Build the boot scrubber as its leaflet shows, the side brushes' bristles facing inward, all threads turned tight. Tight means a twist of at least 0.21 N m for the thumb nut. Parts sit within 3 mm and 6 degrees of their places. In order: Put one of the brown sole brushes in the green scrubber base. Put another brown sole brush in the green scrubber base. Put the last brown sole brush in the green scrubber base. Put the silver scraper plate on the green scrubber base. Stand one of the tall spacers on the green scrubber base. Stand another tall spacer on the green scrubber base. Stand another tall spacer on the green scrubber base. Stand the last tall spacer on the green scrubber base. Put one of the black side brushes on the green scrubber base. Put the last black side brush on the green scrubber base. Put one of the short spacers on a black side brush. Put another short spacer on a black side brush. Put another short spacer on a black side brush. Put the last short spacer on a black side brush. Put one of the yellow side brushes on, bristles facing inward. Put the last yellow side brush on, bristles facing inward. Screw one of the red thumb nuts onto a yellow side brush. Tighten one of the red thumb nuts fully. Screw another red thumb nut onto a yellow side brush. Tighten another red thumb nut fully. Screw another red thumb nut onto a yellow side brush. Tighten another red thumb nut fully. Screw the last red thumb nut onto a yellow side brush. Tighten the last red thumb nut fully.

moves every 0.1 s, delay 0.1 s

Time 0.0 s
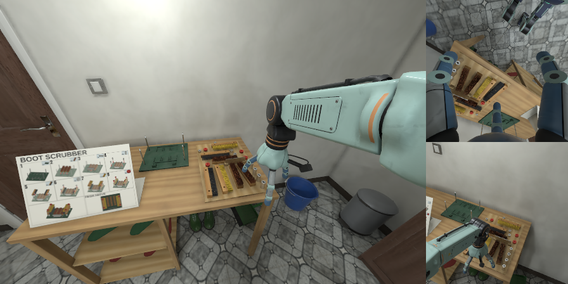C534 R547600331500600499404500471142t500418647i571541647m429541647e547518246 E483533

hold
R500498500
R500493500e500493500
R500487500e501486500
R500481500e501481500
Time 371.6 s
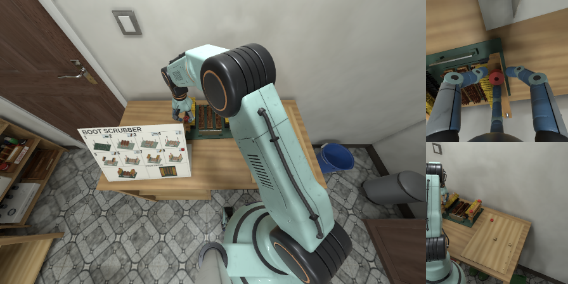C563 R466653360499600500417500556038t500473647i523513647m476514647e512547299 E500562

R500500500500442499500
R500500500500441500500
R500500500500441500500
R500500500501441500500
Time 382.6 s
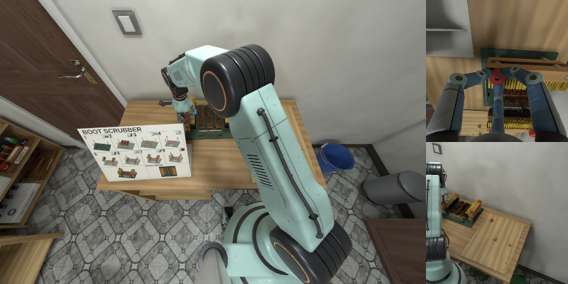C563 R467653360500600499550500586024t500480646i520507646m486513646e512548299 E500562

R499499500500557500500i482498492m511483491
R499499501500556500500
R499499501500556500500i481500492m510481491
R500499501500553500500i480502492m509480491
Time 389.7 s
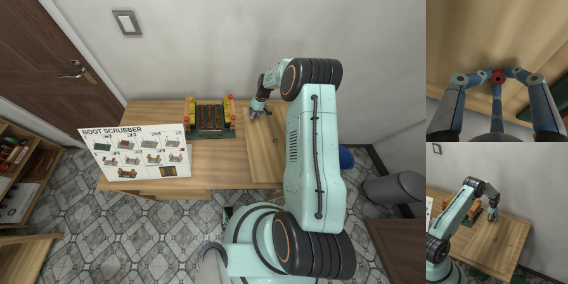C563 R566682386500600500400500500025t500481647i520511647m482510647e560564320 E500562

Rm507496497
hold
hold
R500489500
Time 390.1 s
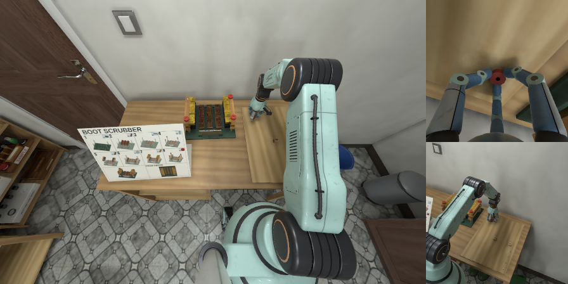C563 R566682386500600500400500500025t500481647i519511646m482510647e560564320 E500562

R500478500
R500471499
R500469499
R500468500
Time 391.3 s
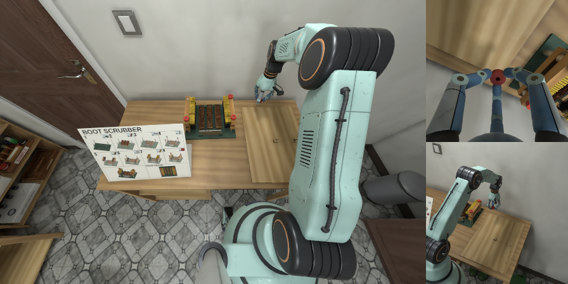C563 R566646386500600500400500500025t500481647i519511646m482510647e559544309 E500562

hold
hold
Ri493497497
hold
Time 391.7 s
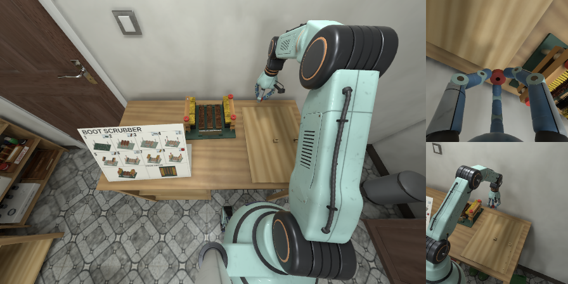C563 R566644387500600500400500500025t500481647i519511646m482510647e559543308 E500562

B497504500
B491512500
B486520500
B482526501
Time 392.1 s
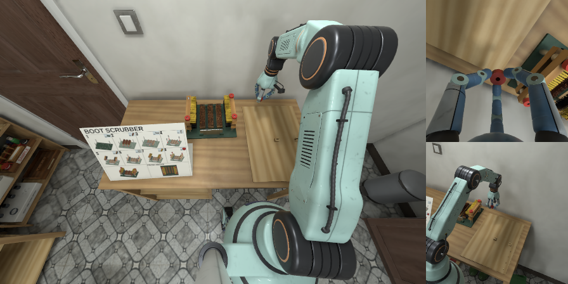C563 R565645386499600500400499500025t500481647i519511646m482510647e560544308 E500562

B479529501
B478530501
B479530500
B481527500
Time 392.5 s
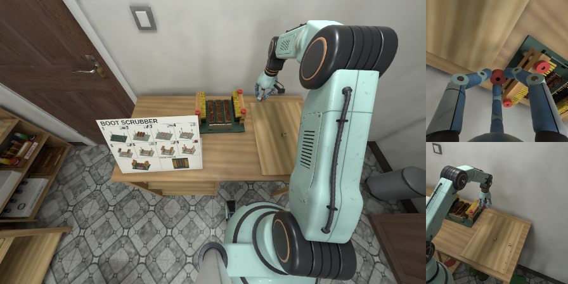C563 R566644387500600500400500500025t500481647i519511646m482510647e561543309 E500562

B485520500
B491513500
Rt500506497m508497496
B500505500
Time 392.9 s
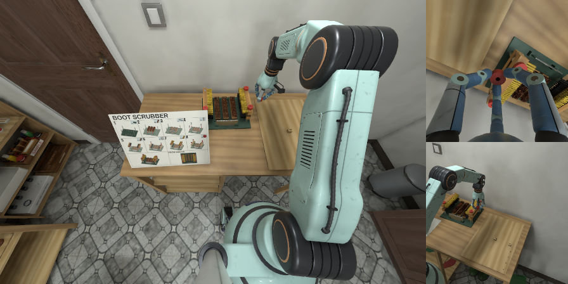C563 R566644387500600500400500500025t500481647i519511646m482510647e560543309 E500562

B500511500
B499516500
B499515500
hold
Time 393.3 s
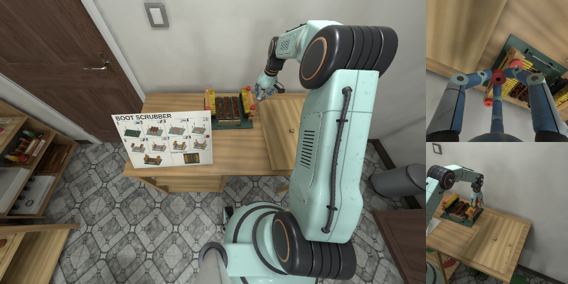C563 R566644387500600500400500500025t500482646i519511646m482511646e561543308 E500562

B500502500
R504500500500500500500 B500500500
B500502500
B500503500
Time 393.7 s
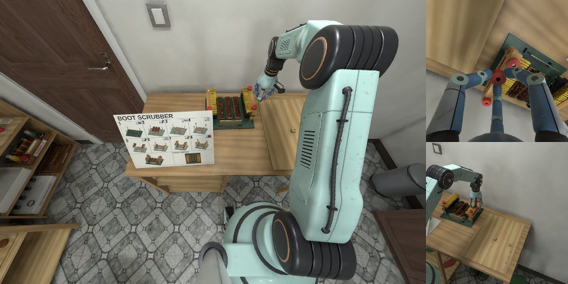C563 R566644386500600500400500500025t500482646i519511646m482511646e559543308 E500562

B500504500
B500505500
B499506500
B499507500
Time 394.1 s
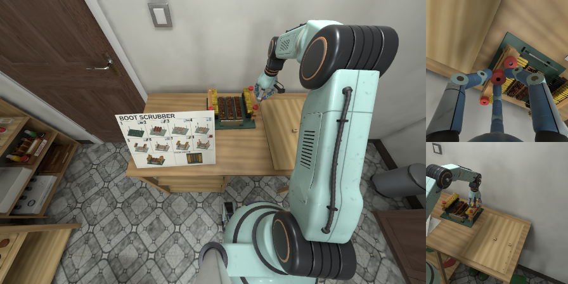C563 R566644386500600500400500500025t500482646i519511646m482511646e559543308 E500562

B500507500
B500508500
B500508500
B500509500
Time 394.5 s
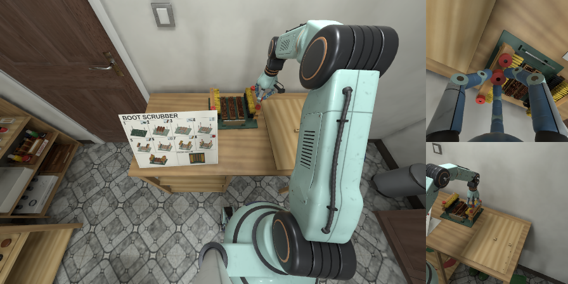C563 R566644386500600500400500500025t500482646i519511646m482511646e560543308 E500562

B500510500
B499510500
B499510500
B500510500
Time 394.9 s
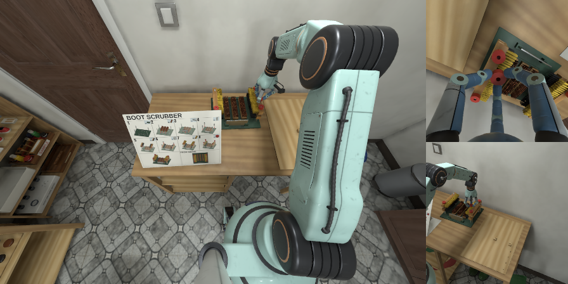C563 R566644386500600500400500500025t500482646i519511646m482511646e560543308 E500562

B500510500
B500511500
B499511500
B499510500
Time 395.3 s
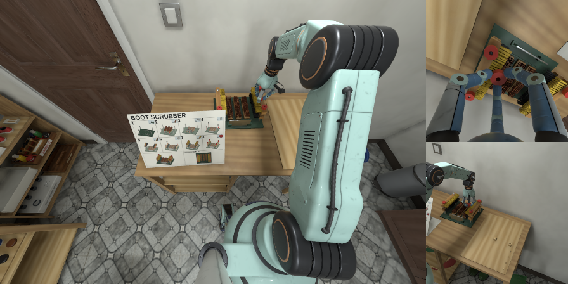C563 R566644386500600500400500500025t500482646i519511646m482511646e560543308 E500562

B500510500
B500510500
B500510500
B499510500
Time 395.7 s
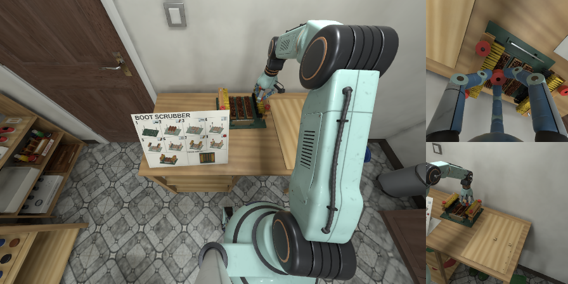C563 R566644386500600500400500500025t500482646i519511646m482511646e560543308 E500562

B499509500
B500508500
B500508500
B500507500
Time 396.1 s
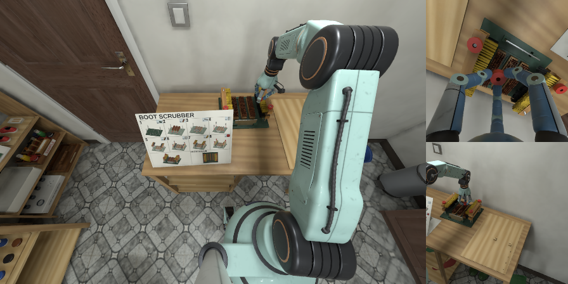C563 R566644386500600500400500500025t500482646i519511646m482511646e560543308 E500562

B500506500
B500506500
Rt500504499i492496497m507496498 B500505500
B500504500
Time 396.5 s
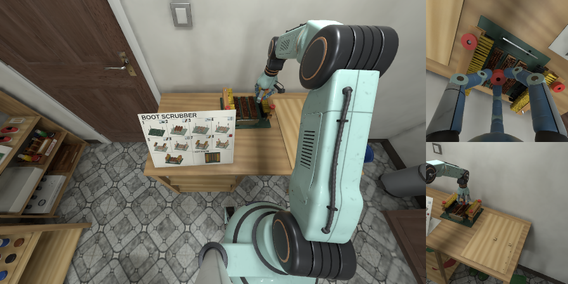C563 R566644386500600500400500500025t500482646i519511646m482511646e559543308 E500562

B499503500
hold
Rt500503499i494497498m505498498 B500501500
hold
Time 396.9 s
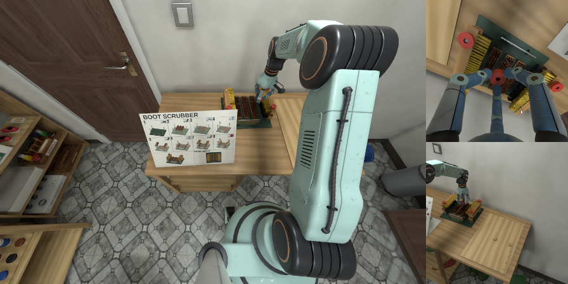C563 R566644386500600500400500500025t500481647i519511646m482510647e559543308 E500562

hold
Rt500504498
hold
hold
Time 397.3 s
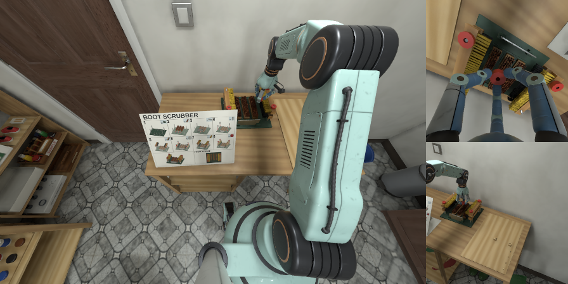C563 R566644386500600500400500500026t500481647i519511646m482511647e559543308 E500562

hold
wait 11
Rt500503499i495496498m506498498
hold
hold
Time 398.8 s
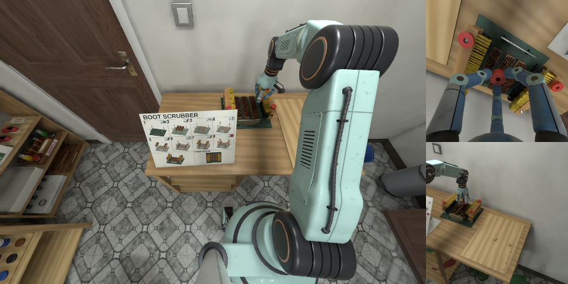C563 R566644386500600500400500500026t500481647i519511646m482511647e559543308 E500562

hold
B499501500
B497505500
B494508500
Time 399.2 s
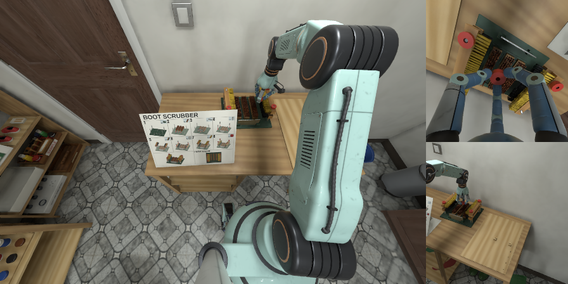C563 R566644386500600500400500500026t500481647i520511647m482511647e559543308 E500562

B495507500
B498505500
B500507500
B500514500
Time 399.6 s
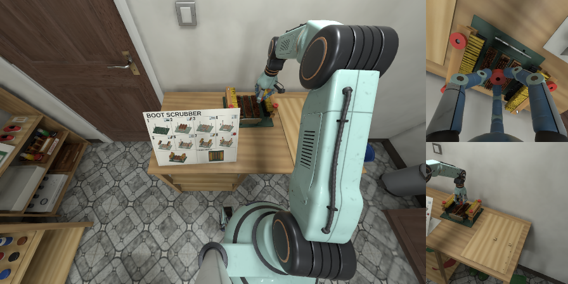C563 R566644387500600500400500500026t500481647i520511647m482511647e560543309 E500562

B500521500
B500527500
B500531500
B500532500
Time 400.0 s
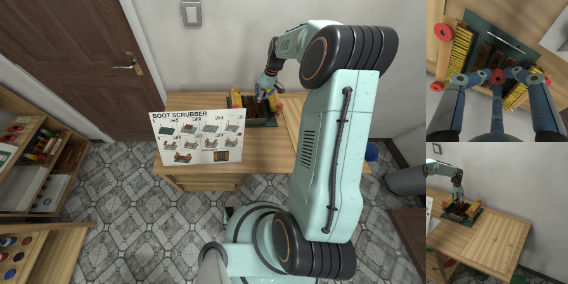C563 R566644386500600500400500500026t500481647i520511647m482511647e560543308 E500562

B500530500
B500528500
B500523500
B500515500
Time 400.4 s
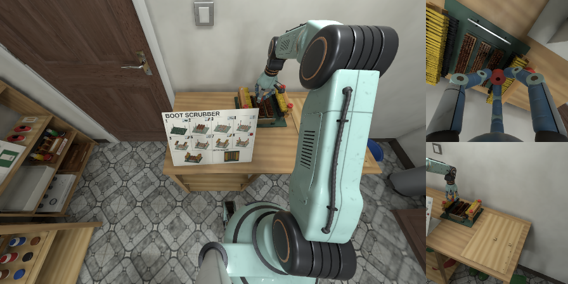C563 R566644386500600500400500500026t500481647i520511647m482511647e560543308 E500562

B500507500
hold
hold
Ri494498498m506497498
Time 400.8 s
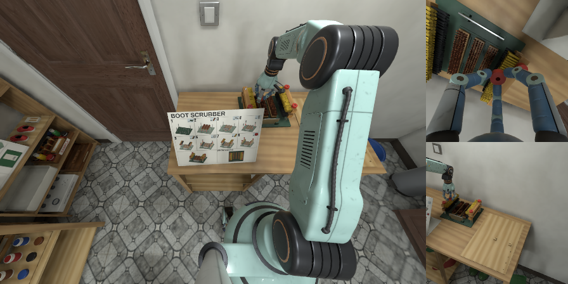C563 R566644386500600500400500500026t500481647i520511647m482511647e559543308 E500562

hold
hold
hold
R500500501500499500500
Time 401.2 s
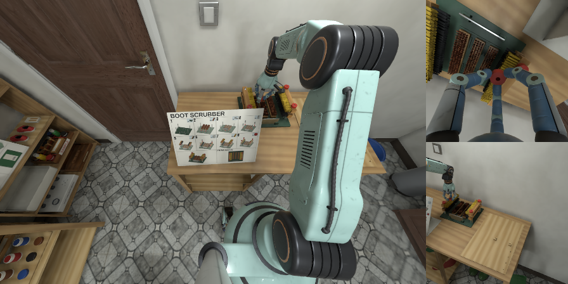C563 R566644386500600500400500500026t500481647i519511647m482511647e559543308 E500562

R497499507501491500500
R492499515501481500500
R488498525502470499500
R485497533503461499500i494496497m506496497
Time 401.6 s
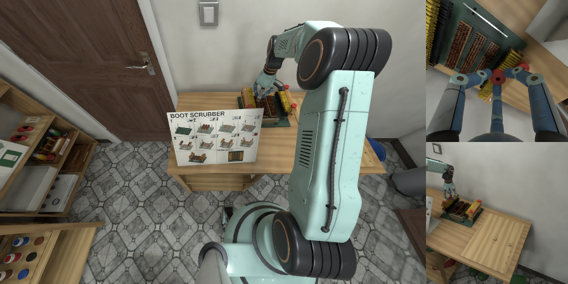C563 R564644390500600501401500485026t500481647i519511647m482511647e559545310 E500562

R483497538503455499500t500504498i493496496m507496496
R482498538503454498500t500505498i492496496m508496496
R482498536503455497500i493496497
R485497533503460497500
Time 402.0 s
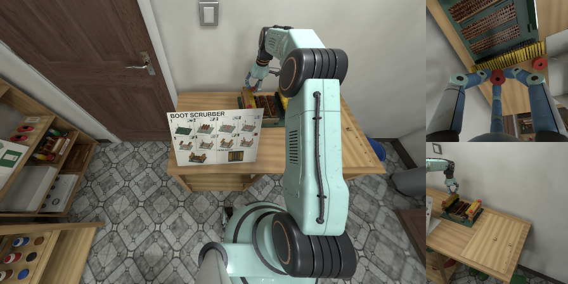C563 R557642405500600504430503429025t500480647i519511646m482510646e555559318 E500562

R489498525503470498500
R493499516502481499500
R497499508501491500500
R499500503501497500500
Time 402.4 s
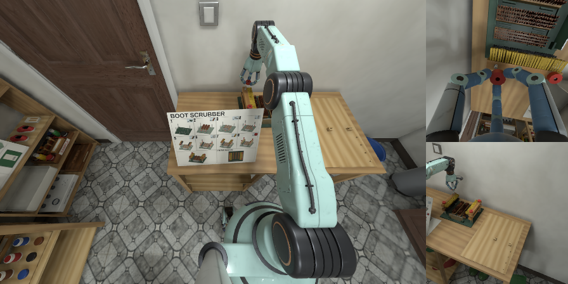C563 R552641416500600508470507405025t500480647i519511646m482510646e553578325 E500562

Ri494497498m507497498
Rt500504499i495498498m505498498
hold
Ri495497498m506498498
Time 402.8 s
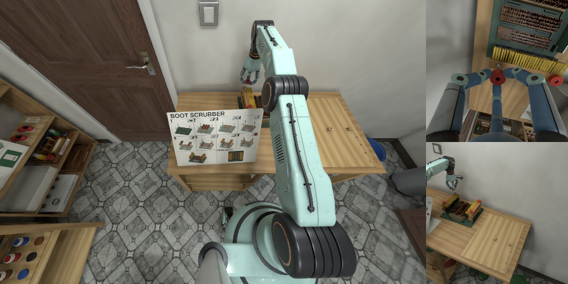C563 R552641417500600508473508404025t500481647i519511646m482510647e553579325 E500562

R500502500
R499509500500500501500
R499517501
R499518502
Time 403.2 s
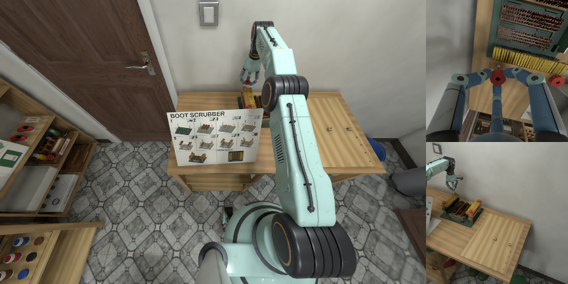C563 R551643417499600508473508404026t500481647i519511646m482511647e553579325 E500562

R499516501
R499512500
R500508500
R500506500
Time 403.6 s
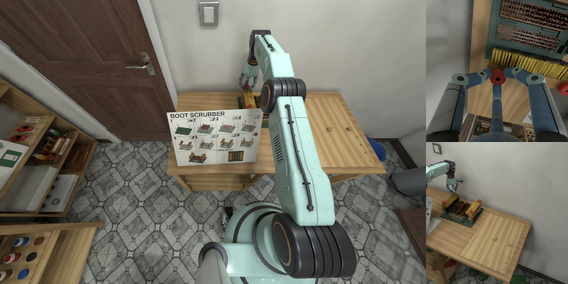C563 R551650418499600508473508404026t500481647i519511646m482511647e553582325 E500562

R500506501
R500504501
hold
Ri494497498m506496497
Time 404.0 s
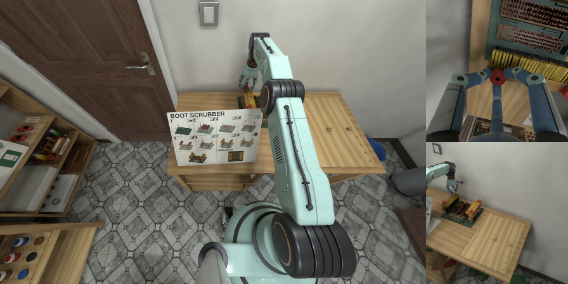C563 R551652418499600508473508404026t500480647i519511646m482510647e553583326 E500562

Rt500505498m507496497
R500501500499504501500t500506497i493497497
R500501500499524503500i493497498
R500501500500546504500t500505497i494498498m506497497
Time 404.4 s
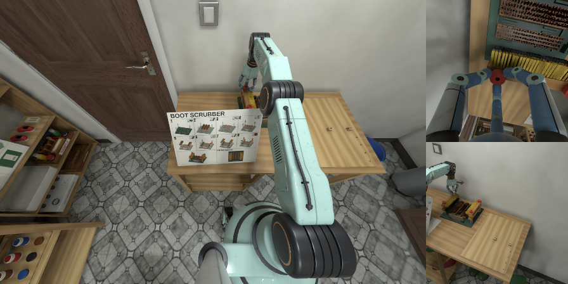C563 R551652418499600508466507406025t500480647i519510646m482510647e553585326 E500562

R500501500500556505500i493498498m507496497
R500501500499557505500t500506498i493497498
R500501500499558505500i493498498
R499501500499558505500
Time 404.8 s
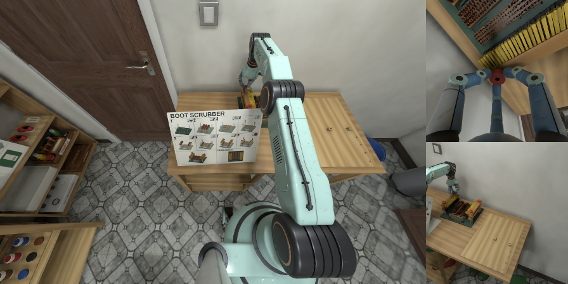C563 R551653418499600508407502463025t500480647i519510646m482510647e553584326 E500562

R499501500499557505500
R499501500499558505500
R499501500500557505500
R499501500500557505500
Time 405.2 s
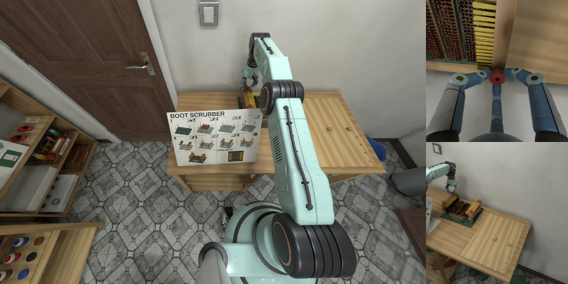C563 R551653418499600508412496547025t500480647i519510646m482510647e553584326 E500562

R499501501499558506500
R498501501500558506500
R498501501500558505500
R499501501500557505500
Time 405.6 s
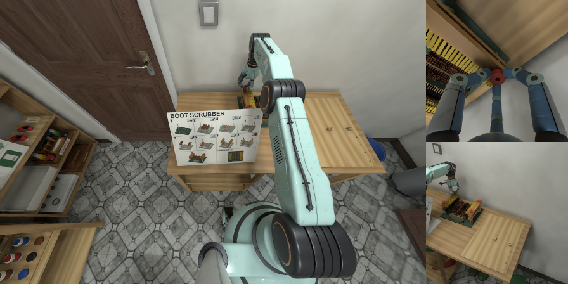C563 R551653417499600508480492598025t500480647i519511646m482510647e553583326 E500562

R499501502500557505500
R499501502500558505500
R499501502500558506500
R499501502500558506500
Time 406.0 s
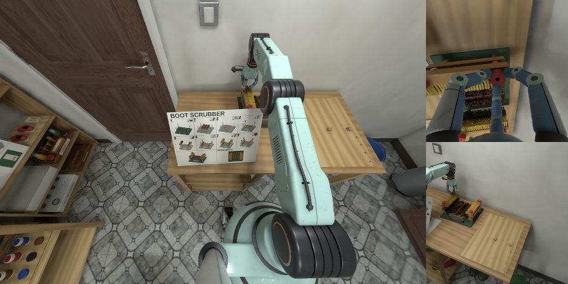C563 R551653417499600508562494578025t500481647i519511646m482510647e553583326 E500562

R500501502500558505500
R500501502500557505500
R500501502500557505500
R500501502500554505500
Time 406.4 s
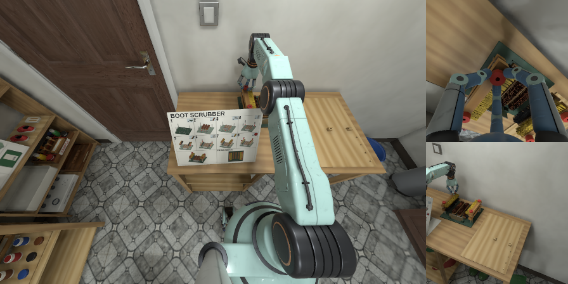C563 R551653417499600508600501502025t500481647i519511646m482510646e553583326 E500562

R500501502500533503500
R501501501500512501500i494496498m508497497
hold
hold
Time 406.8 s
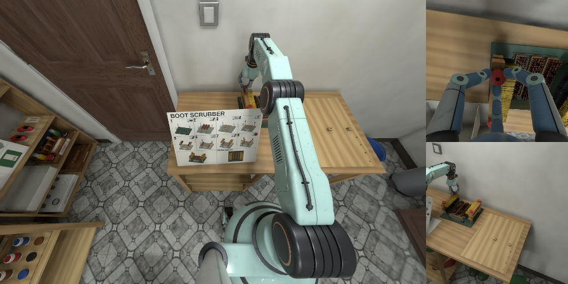C563 R551653417499600508592504462025t500481647i519511646m482510646e553584326 E500562

Rt500504498i495497498m506497498
Rt500501499i498499499m502499499
Rt500499500i501501500m499501500
Rt500497500i503502500m497502500
Rt500495500i505503500m496503500
R500500501t500493500m495503500
Rt500496500i502501500m497502500
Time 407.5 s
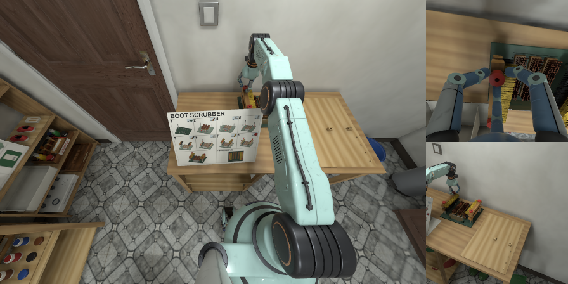C563 R551653418499600508592504462034t500476647i523513647m479512646e553584326 E500562

hold
R500500500500496500500
R500500500500475498500
R500500500501453495500
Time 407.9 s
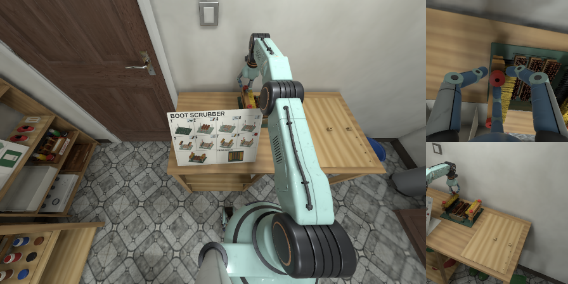C563 R551653418499600508595504469039t500473647i524513647m476514646e553584326 E500562

R500499500501444495500
R500499499500441495500
R500500500500442495500
R500500500501441495500
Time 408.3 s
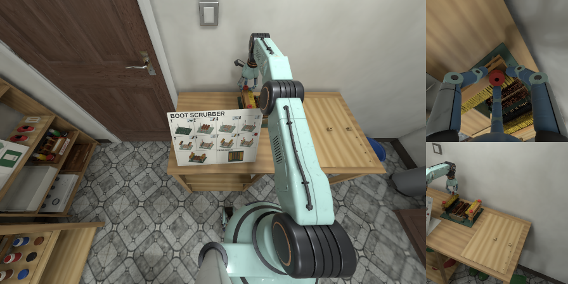C563 R551653418499600508586497551039t500473647i524513647m476514646e553584326 E500562

R500500500501442495500
R500499499500442495500
R500499500500442495500
R500500500501442495500
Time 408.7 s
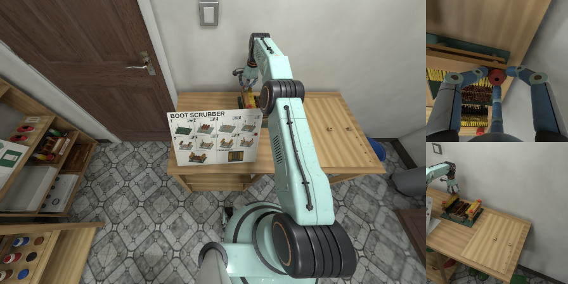C563 R551652418499600508513492599039t500473647i524513647m476514646e553583326 E500562

R500500500501442495500
R500499500500441494500
R500500500500441494500
R500500500500442495500
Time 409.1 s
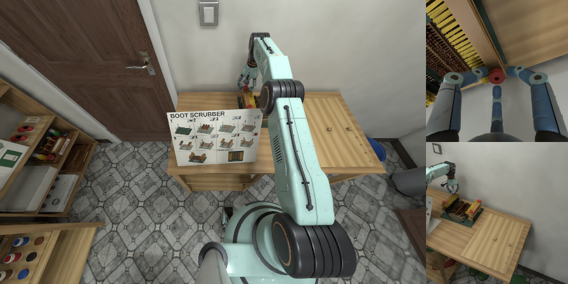C563 R551652418500600508431494572039t500473647i524513647m476514646e553584326 E500562

R500500499500441495500
R500500499500442495500
R500500500501442495500
R500500500501441495500
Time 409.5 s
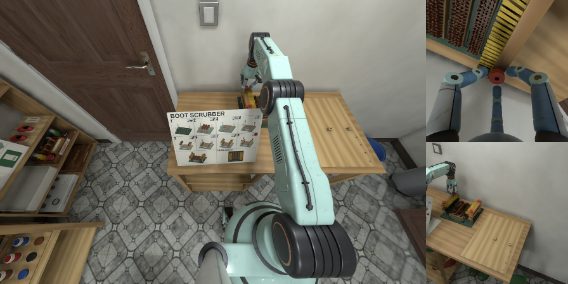C563 R551652417499600508400500492039t500473647i524513647m476514646e553584326 E500562

R500499500500441495500
R500499500500441495500
R500500500500442495500
R500500500501446495500t500506500i495498500m504498500
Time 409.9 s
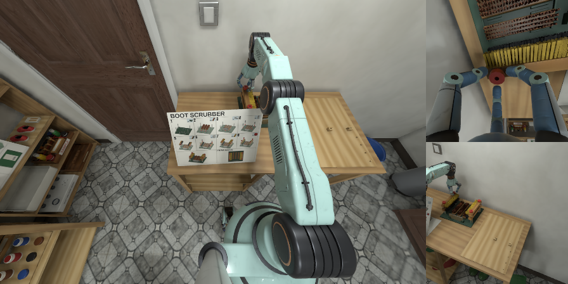C563 R551652417499600508445506416039t500473647i524513647m476514646e553584326 E500562

R500500500501467497500
Rt500506500m504498500
Rt500506500i496497500m504498500
R500500500500500500500t500501499i496497500m504498500
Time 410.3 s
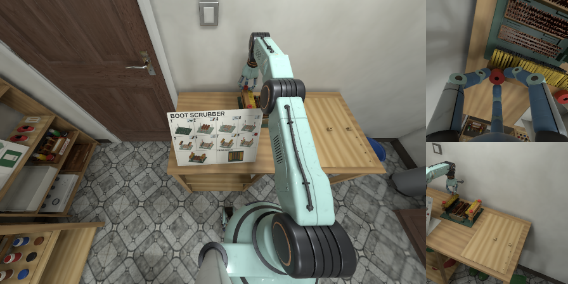C563 R551652417499600508483508402029t500478647i519511647m480512646e553583326 E500562

Rt500500499i495497500m504498500
Rt500505498i497498498m502499499
Rt500509497i494496496m505497497
R500500501500504500500t500510497i493496496m506496497
R499500500500525502500t500508497
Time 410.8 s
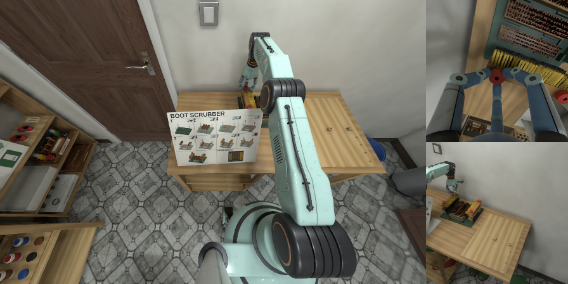C563 R551652417499600508483508402025t500479647i518510647m482511646e553582326 E500562

R499500500500547504500
R500500500500556505500
R500500500500558505500
R499500500500559505500
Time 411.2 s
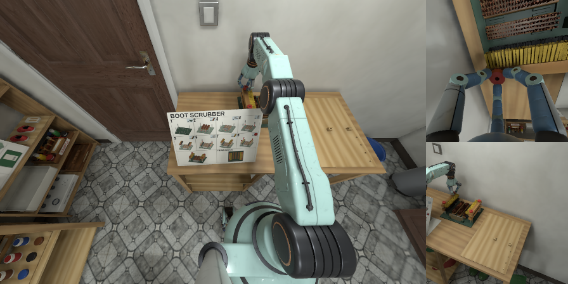C563 R551652417500600508431506428025t500480647i518510646m483511646e553583326 E500562

R499500500500560506500
R499500500500558506500
R499500500499558505500
R499500500499559505500
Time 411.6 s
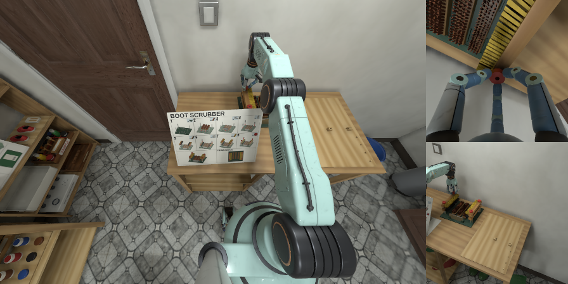C563 R551652417500600508400499509025t500480647i518510646m483511646e553582326 E500562

R499501500500558505500
R499501500500559506500
R499500500500559506500t500507498i491497497m505495497
R499500500500560505500
